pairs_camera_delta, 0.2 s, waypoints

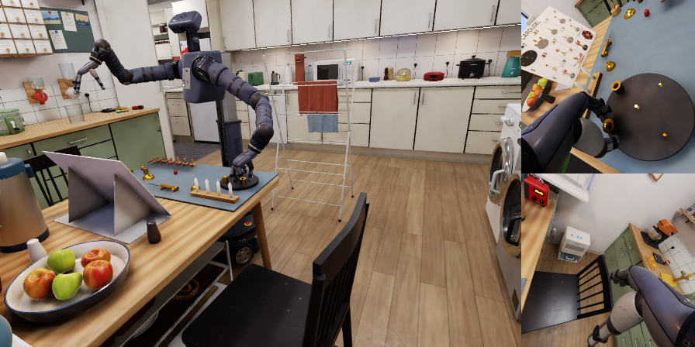R -865 -430 1541, 7 93 36, -84 25 -48, 96, tips 15 -12 123, 21 106 124, 4 106 125, -13 107 122, -28 104 102. L -71 26 1277, 9 94 34, 98 -14 14, 29, tips 15 -25 125, 24 -69 126, 6 -70 125, -10 -42 57, -22 -41 52. Base. Camera 1270, -7 -93 -35

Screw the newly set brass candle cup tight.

R: position x=-1 y=+1 z=+0 | L: position x=+0 y=-1 z=+0 rotation rx=-2.1 ry=-25.4 rz=-9.2 grip=+3 thumb thumb_x=+0 thumb_y=+2 thumb_z=+0 index index_x=-1 index_y=-1 index_z=+0 middle middle_x=+0 middle_y=+0 middle_z=+0 ring ring_x=+0 ring_y=+1 ring_z=+5 little little_x=+1 little_y=+2 little_z=+5 | base forward=+0 left=+0 turn_left=+0.0
